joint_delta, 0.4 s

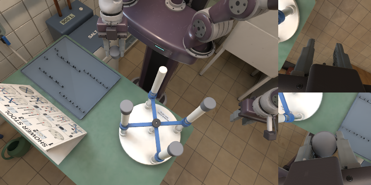R joints -27 -10 23 134 26 18 -33, 298 -35 401, 19 24 -95, 59 -80 -8, 41. L joints 65 23 6 126 0 25 137, 191 476 335, 0 0 -100, -38 93 0, 36. Torso joints 928. Base. Camera 617 243 968, -39 -18 -90, -60 79 10

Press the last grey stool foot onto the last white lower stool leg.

R386514458444653579200490 L500493520490501498499500 T502 B500500500
